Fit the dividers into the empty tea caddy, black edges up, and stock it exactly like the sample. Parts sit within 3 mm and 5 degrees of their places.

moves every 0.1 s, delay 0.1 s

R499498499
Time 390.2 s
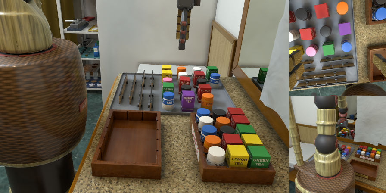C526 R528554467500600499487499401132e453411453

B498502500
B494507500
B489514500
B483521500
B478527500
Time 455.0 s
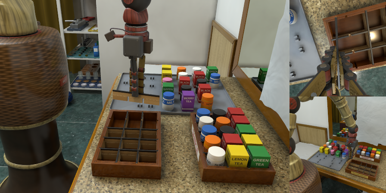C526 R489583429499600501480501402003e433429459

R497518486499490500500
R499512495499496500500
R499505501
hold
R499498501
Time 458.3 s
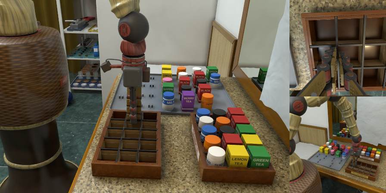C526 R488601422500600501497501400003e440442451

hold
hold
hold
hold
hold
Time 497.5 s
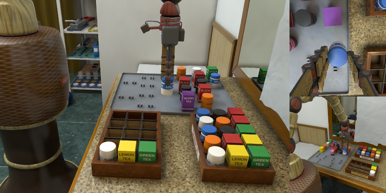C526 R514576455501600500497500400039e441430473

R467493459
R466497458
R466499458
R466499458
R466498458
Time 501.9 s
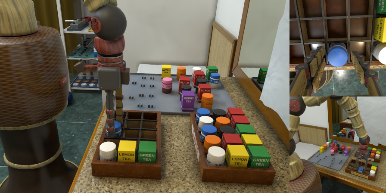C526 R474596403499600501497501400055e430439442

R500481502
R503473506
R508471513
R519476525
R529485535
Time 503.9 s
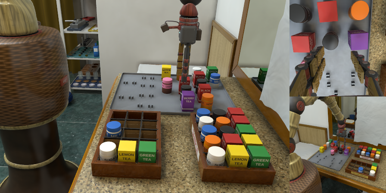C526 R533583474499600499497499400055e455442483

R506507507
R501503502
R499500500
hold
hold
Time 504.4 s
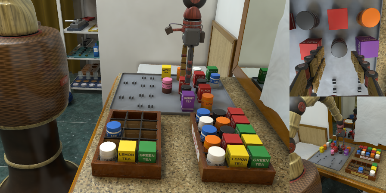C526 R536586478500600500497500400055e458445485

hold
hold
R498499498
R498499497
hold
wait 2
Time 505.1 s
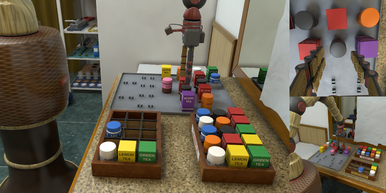C526 R536586477500600500497500400055e458445485

R499505499
R500512498
R499518498
R500519499500500499482
R499516499
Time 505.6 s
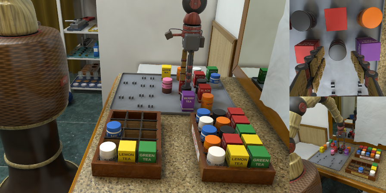C526 R536591477500600500497500400055e460449484

R499509499
R499503499
hold
hold
hold
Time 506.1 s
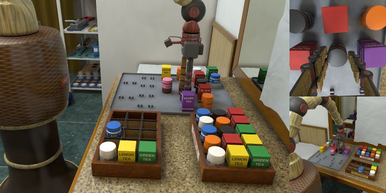C526 R536597477500600500497500400040e462452484

R499490499
R498481499
R498469498
R496462497
R492458489
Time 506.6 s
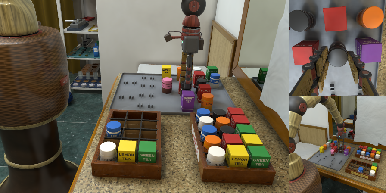C526 R536590476501600500497500400039e459447484

R485462479
R477473467
R471485458
R468494454
R468497453
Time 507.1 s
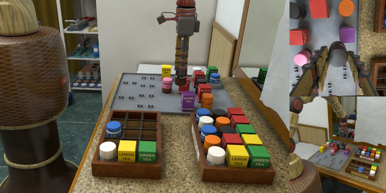C526 R527574463501600500497500400039e448435478

R467498453
R467498454
R467499454
R467499454
R468498454
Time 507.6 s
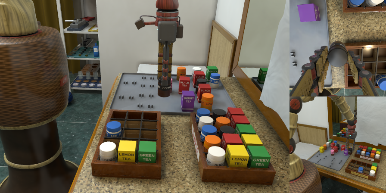C526 R508574435501600501497501400039e438430463

R468498454
R468498455
R469499456
R473501462
R478503470
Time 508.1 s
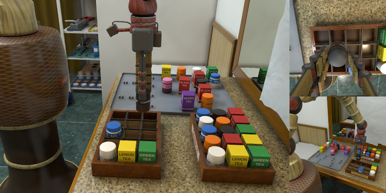C526 R493574413501600501497501400039e431429453

R486504481
R493505490499500501500
R497503497
hold
hold
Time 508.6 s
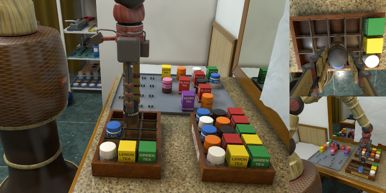C526 R487577402500600501497501400039e429431447

hold
hold
hold
R499498502
R500498503
R500498503
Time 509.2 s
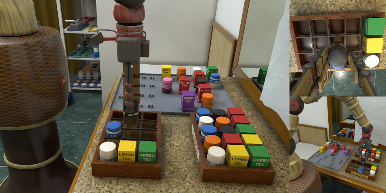C526 R487577403500600500497500400039e429431448

R499498502
hold
hold
R499506500
R500515500
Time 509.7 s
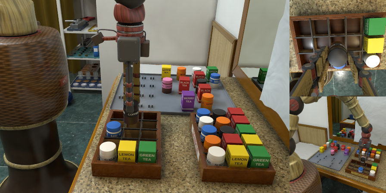C526 R487577403500600500497500400039e429431448

R499524501
R500526500
R499526501
R499523501
R498517502
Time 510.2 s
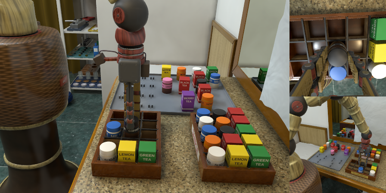C526 R487591403499600500497500400039e434439444

R499509501
R500502500
hold
hold
R499499501500500500516
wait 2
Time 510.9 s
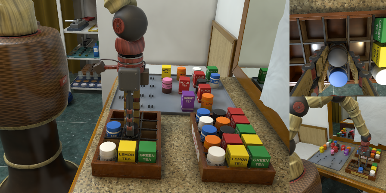C526 R487595403500600500497500400039e436443442

hold
hold
hold
hold
hold
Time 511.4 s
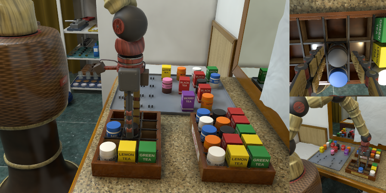C526 R487596403500600500497500400055e436443442

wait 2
R499491501
R499483502
R501475505
R504473510
R514476521
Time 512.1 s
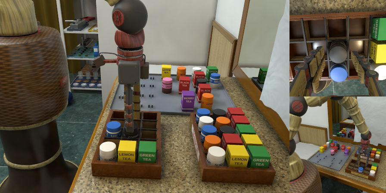C526 R487590404500600500497500400055e434439445

R522482534
R528489542
R530495545500499500500
R530498546
R531498546501499500500
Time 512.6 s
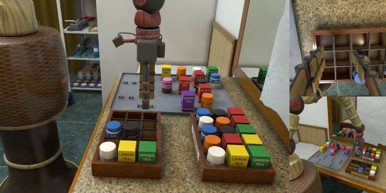C526 R501582424499600499497499400055e439434459

R531498546
R530498545
R530499546500499499500
R530499546
R530498546501499499500
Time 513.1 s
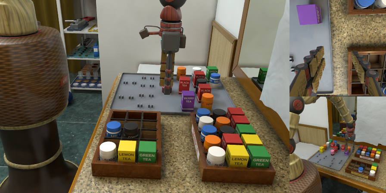C526 R518582449499600499499499400055e448437472

R531497544501499499500
R531499544
R531499545501499499500
R530498545
R530498544501499499500
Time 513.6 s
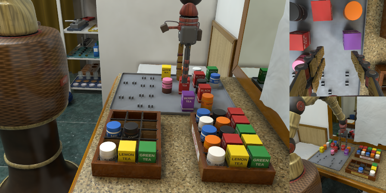C526 R533582471499600499500499400055e455442482

R530498544
R531498544
R530498544501499500500
R530498544
R530498544500499499500
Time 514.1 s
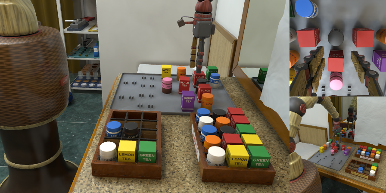C526 R550582496499600500501500400055e464451495

R530498544
R530498544501499499500
R529499542
R524503536501499499500
R519505529
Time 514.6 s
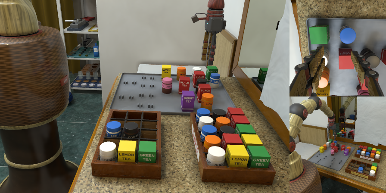C526 R567582520499600499503499400055e473466507

R511506518
R505506508
hold
R499499499
hold
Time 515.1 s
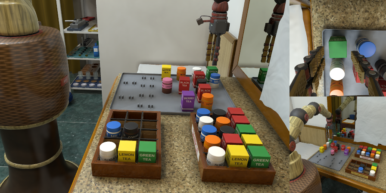C526 R573586529499600500503500400055e476476512

hold
hold
hold
R498498498
hold
R498497498
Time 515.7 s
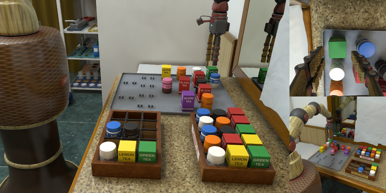C526 R573586529500600500503500400055e476476512

hold
hold
hold
R499504500
R500510500500501500500
R500516500
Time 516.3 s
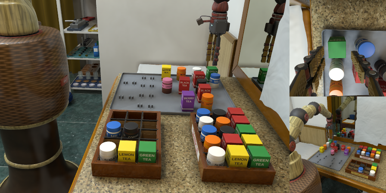C526 R573587529500600500503500400055e476477512

R500517500500501499484
R499514500500501499500
R498508499
hold
R498499499
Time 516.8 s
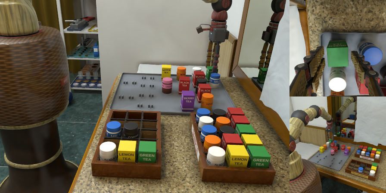C526 R574595529500600500502500400055e478483512

hold
hold
hold
hold
hold
R498490499
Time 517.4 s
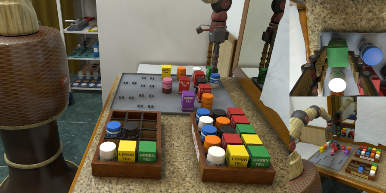C526 R574596529500600500502500400041e478483512

R498480499
R498464497
R494454494
R489454485
R483463474
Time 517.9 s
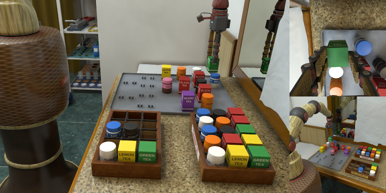C526 R573580528501600500502500400041e475473511

R477478463500501501500
R473488456
R471496453500501501500
R471497453
R471498453
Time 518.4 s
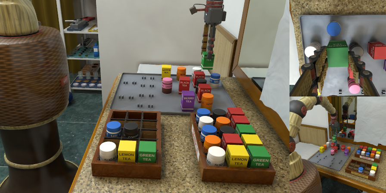C526 R560572506501600500500500400041e467454501

R471498453
R470498452
R470498452499501501500
R471498453
R471499454500501500500
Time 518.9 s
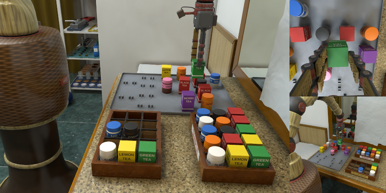C526 R545572481500600500500500400041e458443488

R472498453500501500500
R471498453
R471498453
R471498453
R471498453499501501500
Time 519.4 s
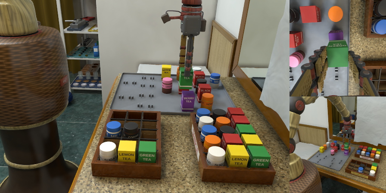C526 R530572455500600501499501400041e450437475

R471498453
R472498454
R471499454500501500500
R471499454
R471498454
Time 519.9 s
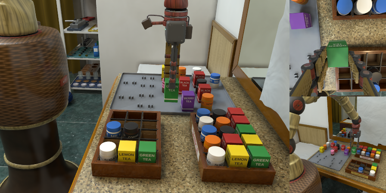C526 R515572430500600501497501400041e443433463

R472498455
R473499456
R476501462499501501500
R480503470
R488504482
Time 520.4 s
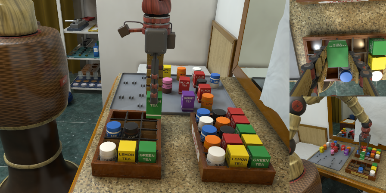C526 R501574405500600501496501400041e435434449

R494504491499500500500
R497502498
hold
hold
hold
